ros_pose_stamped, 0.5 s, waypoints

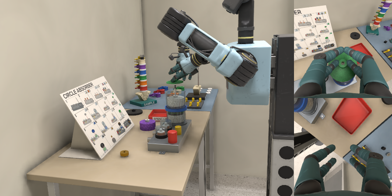R 363 -298 221, 1 0 -100, 69 -72 0, 33, tips 19 -25 131, 19 24 131, -19 24 131, -19 -25 131. L 372 -69 268, 80 -30 -53, -35 -94 0, 0, tips 19 8 130, 19 -5 131, -19 -17 131, -19 17 131. Base. Camera 69 1327 506, 29 -93 -23, -96 -29 -5
right_pose: {position: {x: 0.3627, y: -0.2980, z: 0.2214}, orientation: {x: 0.927, y: 0.374, z: 0.005, w: 0.000}}
right_gripper: {position: 0.0328}
right_thumb: {thumb_x: 0.0188, thumb_y: -0.0248, thumb_z: 0.1315}
right_index: {index_x: 0.0186, index_y: 0.0241, index_z: 0.1310}
right_middle: {middle_x: -0.0186, middle_y: 0.0243, middle_z: 0.1310}
right_ring: {ring_x: -0.0186, ring_y: -0.0250, ring_z: 0.1310}
left_pose: {position: {x: 0.3723, y: -0.0686, z: 0.2679}, orientation: {x: 0.860, y: -0.156, z: 0.478, w: 0.086}}
left_gripper: {position: 0.0000}
left_thumb: {thumb_x: 0.0185, thumb_y: 0.0084, thumb_z: 0.1301}
left_index: {index_x: 0.0186, index_y: -0.0046, index_z: 0.1305}
left_middle: {middle_x: -0.0186, middle_y: -0.0170, middle_z: 0.1312}
left_ring: {ring_x: -0.0186, ring_y: 0.0168, ring_z: 0.1311}
base: {forward: 0.0000, left: 0.0000, turn_left: 0.000}

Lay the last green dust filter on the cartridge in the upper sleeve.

right_pose: {position: {x: 0.3621, y: -0.2976, z: 0.2217}, orientation: {x: 0.927, y: 0.374, z: 0.005, w: 0.001}}
right_gripper: {position: 0.0324}
right_thumb: {thumb_x: 0.0188, thumb_y: -0.0251, thumb_z: 0.1315}
right_index: {index_x: 0.0186, index_y: 0.0239, index_z: 0.1310}
right_middle: {middle_x: -0.0186, middle_y: 0.0249, middle_z: 0.1312}
right_ring: {ring_x: -0.0186, ring_y: -0.0249, ring_z: 0.1309}
left_pose: {position: {x: 0.3716, y: -0.0701, z: 0.2630}, orientation: {x: 0.859, y: -0.164, z: 0.477, w: 0.089}}
left_thumb: {thumb_x: 0.0185, thumb_y: 0.0069, thumb_z: 0.1297}
left_index: {index_x: 0.0186, index_y: -0.0010, index_z: 0.1291}
left_middle: {middle_x: -0.0186, middle_y: -0.0111, middle_z: 0.1295}
left_ring: {ring_x: -0.0186, ring_y: 0.0105, ring_z: 0.1293}
